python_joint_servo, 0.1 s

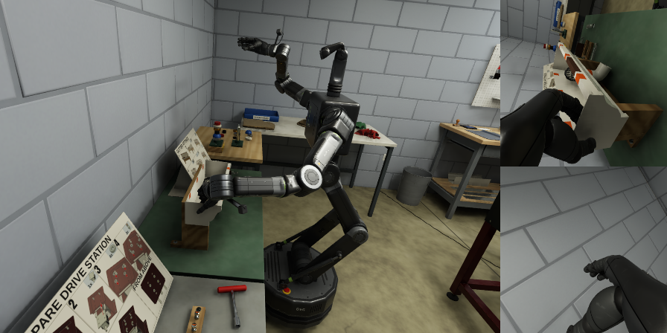R joints 106 60 -51 124 -146 93 -58, 452 -293 776, 94 30 -15, 34 -87 35, 96, tips 15 -12 123, 21 106 124, 4 106 125, -13 107 122, -28 104 102. L joints 40 50 -11 51 96 -90 -130, 520 474 215, 56 -13 -82, 16 99 -5, 22, tips 15 -28 125, 24 -65 126, 6 -65 126, -10 -40 66, -22 -39 59. Torso joints 352. Base. Camera 372 1330 772, -1 -92 -40, -100 -2 9
right.servo_j([1.845, 1.054, -0.889, 2.168, -2.551, 1.622, -1.007])
right.gripper.move(0.096)
right.move_thumb(0.015, -0.012, 0.123)
right.move_index(0.021, 0.106, 0.124)
right.move_middle(0.004, 0.106, 0.125)
right.move_ring(-0.013, 0.107, 0.122)
right.move_little(-0.028, 0.104, 0.102)
left.servo_j([0.706, 0.875, -0.194, 0.898, 1.678, -1.574, -2.275])
left.gripper.move(0.022)
left.move_thumb(0.015, -0.028, 0.125)
left.move_index(0.024, -0.065, 0.126)
left.move_middle(0.006, -0.065, 0.126)
left.move_ring(-0.010, -0.040, 0.066)
left.move_little(-0.022, -0.039, 0.059)
torso.move(0.352)
base.move(0.000, 0.000, 0.000)

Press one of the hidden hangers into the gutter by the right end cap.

left.servo_j([0.740, 0.901, -0.187, 0.947, 1.684, -1.611, -2.206])
left.move_index(0.024, -0.066, 0.125)
left.move_ring(-0.010, -0.040, 0.065)
left.move_little(-0.021, -0.039, 0.059)
